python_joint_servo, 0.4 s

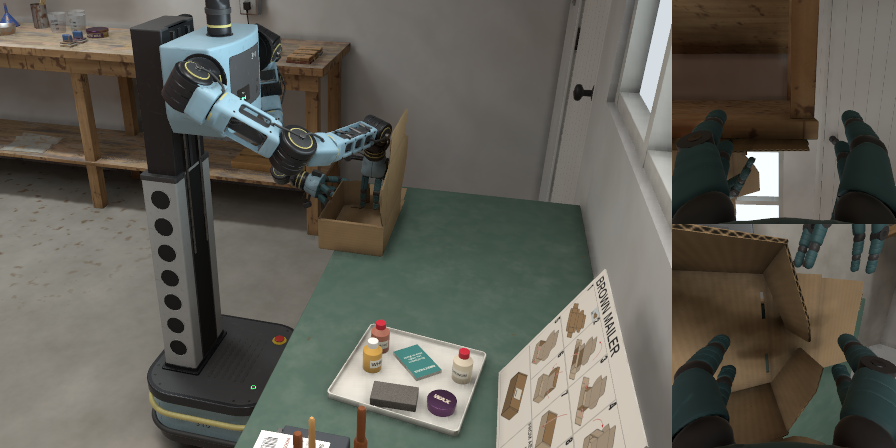R joints 57 -3 -78 66 66 -71 -26, 435 152 825, -6 34 -94, 1 94 34, 109, tips 19 -62 131, 19 62 131, -19 62 131, -19 -63 131. L joints -25 54 -51 99 -93 -60 48, 317 288 731, 97 -1 -24, 1 100 0, 112, tips 19 67 131, 19 -66 131, -19 -66 131, -19 66 131. Torso joints 712. Base. Camera 768 -1582 1619, -22 86 -46, 97 25 1
right.servo_j([0.997, -0.059, -1.355, 1.150, 1.151, -1.247, -0.456])
right.gripper.move(0.109)
right.move_thumb(0.019, -0.062, 0.131)
right.move_index(0.019, 0.062, 0.131)
right.move_middle(-0.019, 0.062, 0.131)
right.move_ring(-0.019, -0.063, 0.131)
left.servo_j([-0.444, 0.938, -0.898, 1.720, -1.629, -1.045, 0.839])
left.gripper.move(0.112)
left.move_thumb(0.019, 0.067, 0.131)
left.move_index(0.019, -0.066, 0.131)
left.move_middle(-0.019, -0.066, 0.131)
left.move_ring(-0.019, 0.066, 0.131)
torso.move(0.712)
base.move(0.000, 0.000, 0.000)

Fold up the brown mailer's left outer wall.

right.servo_j([0.959, -0.073, -1.399, 1.069, 1.152, -1.155, -0.507])
right.gripper.move(0.100)
right.move_thumb(0.019, -0.057, 0.132)
right.move_index(0.019, 0.054, 0.133)
right.move_middle(-0.019, 0.054, 0.133)
right.move_ring(-0.019, -0.055, 0.133)
left.servo_j([-0.366, 0.905, -0.875, 1.681, -1.589, -0.959, 0.821])
left.move_index(0.019, -0.066, 0.132)
